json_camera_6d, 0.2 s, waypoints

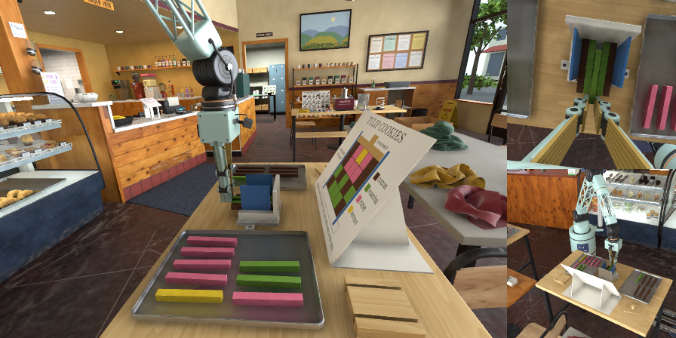R -78 71 723, 5 94 34, -15 34 -93, 12. Base. Camera 367, -5 -94 -33
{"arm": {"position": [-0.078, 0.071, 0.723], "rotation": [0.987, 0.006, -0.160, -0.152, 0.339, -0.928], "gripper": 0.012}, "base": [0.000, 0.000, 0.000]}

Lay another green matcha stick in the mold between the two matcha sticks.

{"arm": {"position": [-0.077, 0.076, 0.725], "rotation": [0.987, 0.004, -0.160, -0.152, 0.341, -0.928], "gripper": 0.010}, "base": [0.000, 0.000, 0.000]}
